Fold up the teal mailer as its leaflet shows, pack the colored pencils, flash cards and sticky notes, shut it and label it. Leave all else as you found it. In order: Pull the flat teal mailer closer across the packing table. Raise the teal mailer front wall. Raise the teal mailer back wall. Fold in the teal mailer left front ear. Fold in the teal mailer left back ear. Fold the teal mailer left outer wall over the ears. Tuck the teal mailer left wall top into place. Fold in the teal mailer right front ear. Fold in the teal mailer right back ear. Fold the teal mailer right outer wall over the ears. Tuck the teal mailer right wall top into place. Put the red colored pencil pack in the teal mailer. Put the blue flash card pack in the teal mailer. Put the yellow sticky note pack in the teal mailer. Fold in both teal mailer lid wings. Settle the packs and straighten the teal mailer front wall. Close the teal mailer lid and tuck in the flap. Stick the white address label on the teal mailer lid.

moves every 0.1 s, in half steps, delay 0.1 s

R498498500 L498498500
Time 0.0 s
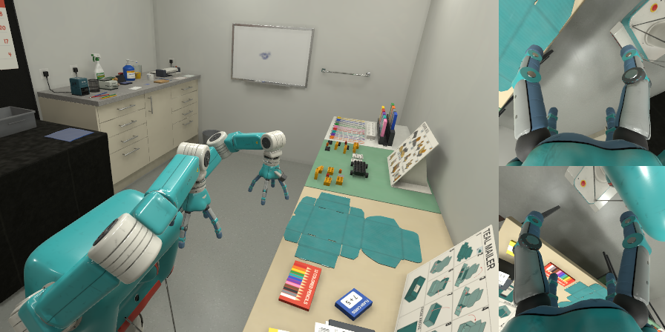C525 R471635427500600500532500595126t500427623i572500623m500572623r428500623e452597360 L528652513501600500468500405126t500573623i573500623m500427623r427500623e478623560

R498494500 L498494500
R498488502e510504502 L498486502e502496500
R496478501e518502501 L498478502e502488502
R498470502e514494502 L498470502e500476502
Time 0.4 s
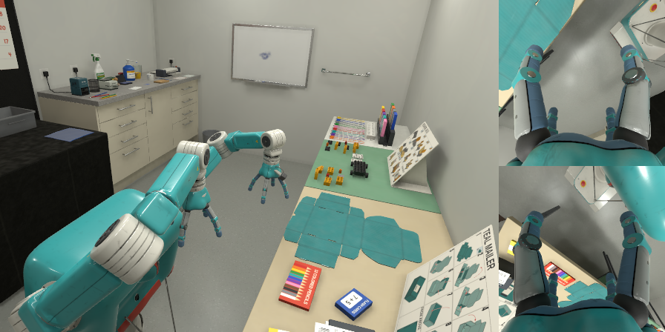C525 R471632427500600500532500595126t500427623i572500623m500572623r428500623e454597360 L528649513500600500468500405126t500573623i573500623m500427623r427500623e478622560

R498464502500500498500e510484504 L496462501500500498500e498468502
R496456501e508478503 L496454499e498462500
R496450501e505474507 L498450500e498458498
R498448500e503472509 L500448502e500458498
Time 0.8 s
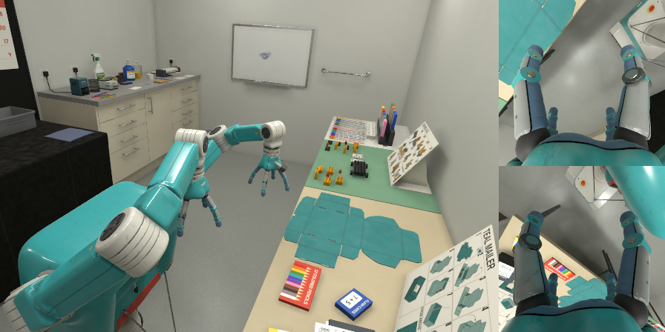C525 R471623428501600500532499595126t500427623i572500623m500572623r428500623e455593361 L527640513501600500468500405126t500573623i573500623m500427623r427500623e478614559

R500452500e501470506 L500452502e500460498
R498456500e501470504 L498456500e498460500
R498458502e499470504 L498458500e498460500
R498462500e499468504 L498460500e498462500
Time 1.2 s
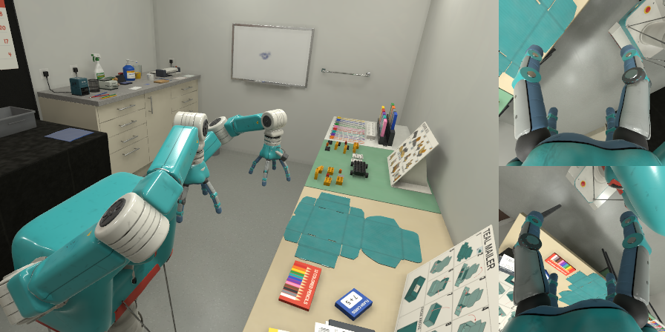C525 R471613428501600500532499595126t500427623i572500623m500572623r428500623e455586362 L527630513501600500468500405126t500573623i573500623m500427623r427500623e478605559

R500460500e499468504 L498458502e498462500
R500460500e499468504 L500460502e498462500
R498460502e499468504 L500460500e498462500
R498458502e499468504 L498458500e500462500
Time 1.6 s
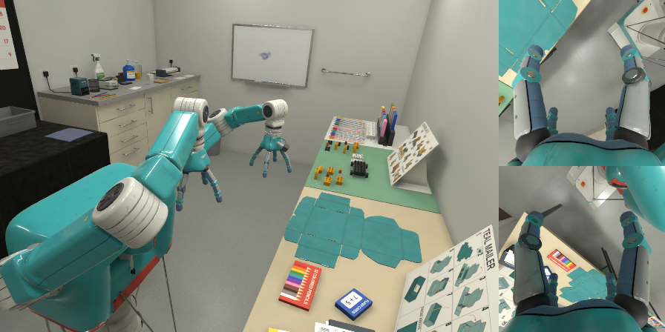C525 R471605428501600500532499595126t500427623i572500623m500572623r428500623e455579363 L527622513501600500468500405126t500573623i573500623m500427623r427500623e478596559

R498458500e499468504 L498458500e498462500
R498460500e500470502 L498460500e500464500
R500460500e500468502 L498460500e500464500
R500458500e499466504 L500458502e500462500
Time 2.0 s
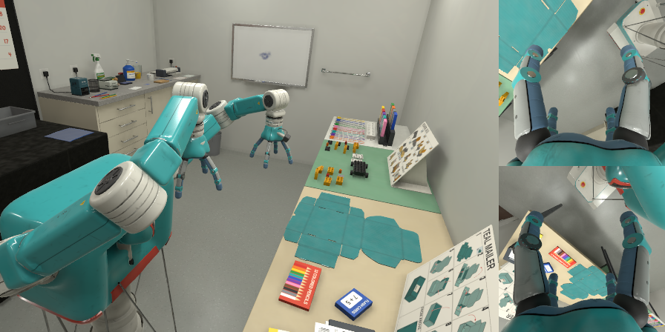C525 R471596427501600500532499595126t500427623i572500623m500572623r428500623e454571363 L527613513501600500468500405126t500573623i573500623m500427623r427500623e478588559

R498458500e499466504 L500458500e500462500
R498458500e499468504 L498458500e500462498
R500462500e502470502 L498462500e500466500
R498462500e502470502 L500462500e502466500
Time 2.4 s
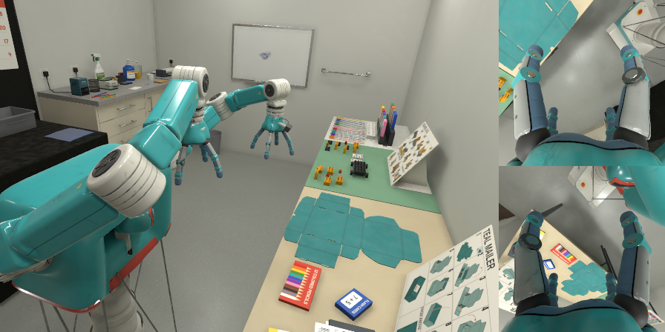C525 R471588427501600500532499595126t500427623i572500623m500572623r428500623e454566364 L527605513501600500468500405126t500573623i573500623m500427623r427500623e478581558

R498460502e499468504 L500460500e502464500
R500460502e499468504 L498458502e502466500
R500460500e502468502 L498460502e502466500
R498456500e502468502 L498458500e502464498
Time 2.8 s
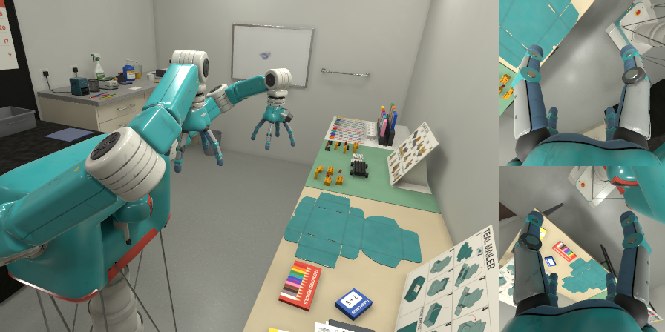C525 R471579427501600500532499595126t500427623i572500623m500572623r428500623e455557365 L527596513501600500468500405126t500573623i573500623m500427623r427500623e478572558

R498458500e501468504 L498458500e504464499
R498460500e502468502 L500460500e504466499
R500458500e504470503 L500460500e504468499
R500460500500500502500e506472503 L498460500e504468499
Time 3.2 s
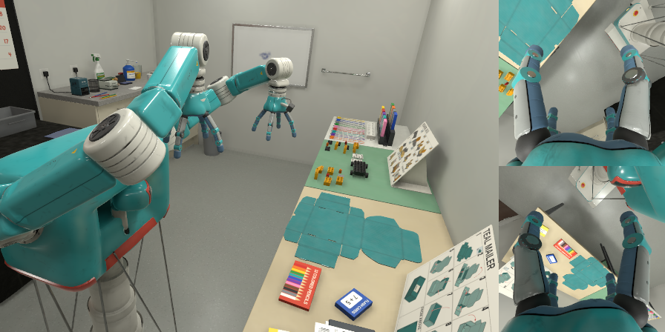C525 R471571427501600500532499595126t500427623i572500623m500572623r428500623e455552365 L528588513501600500468500405126t500573623i573500623m500427623r427500623e479566558

R498468500e506474501 L498466500e502468502
R498476502e504480499 L500476500500500502500e504478501
R500484502e502488500 L500484500e506492499
Le506504499
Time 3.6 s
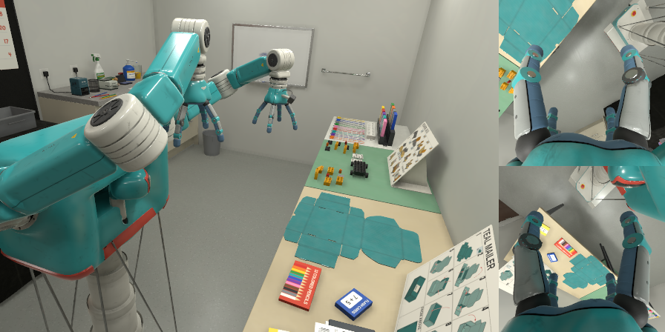C525 R471565427500600500532500595126t500427623i572500623m500572623r428500623e456545366 L528582512500600499468500405126t500573623i573500623m500427623r427500623e480560558

hold
hold
R496496499
hold
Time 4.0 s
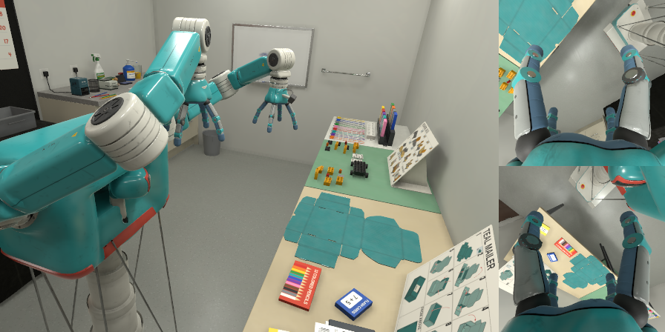C525 R471565427500600500532500595126t500427623i572500623m500572623r428500623e456545366 L528582513500600499468500405126t500573623i573500623m500427623r427500623e480560558

hold
B500500504
B500500511
B500500520
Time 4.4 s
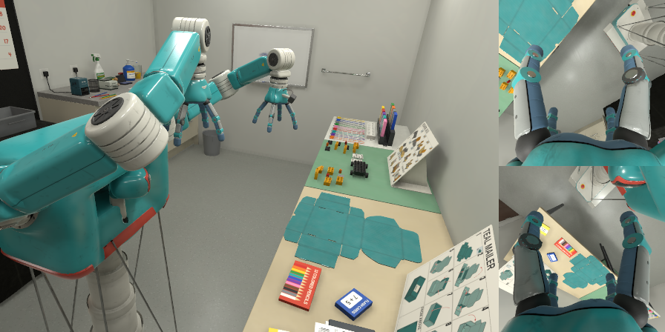C525 R472565428500600500531500595126t500427623i572500623m500572623r428500623e457545366 L527582513500600500469500405126t500573623i573500623m500427623r427500623e479560559

R495496503 L493496503 B500501528
B500502534
L498498502 B500503540
B500504546
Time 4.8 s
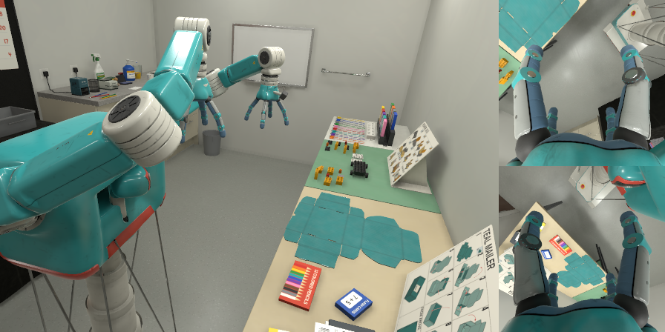C525 R472565434500600500522500598126t500427623i572500623m500572623r428500623e463545371 L518582525500600499479500402126t500573623i573500623m500427623r427500623e466560565

L500498502 B500505552
B500507557
B500509561
R500498502 B501510566
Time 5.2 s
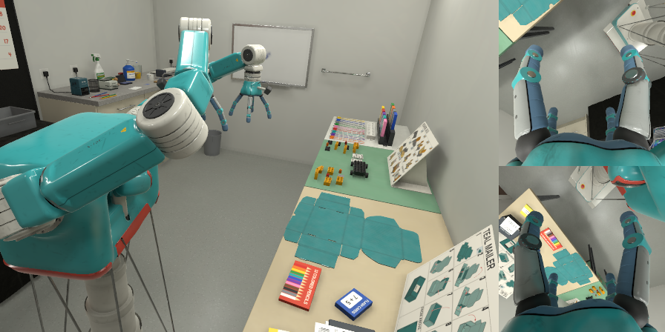C525 R471565444500600500505500600126t500427623i572500623m500572623r428500623e474545381 L502582542500600500496500400126t500573623i573500623m500427623r427500623e444560573

R500498502 L500498502 B501512570
B501514573
B502517575
B503519579
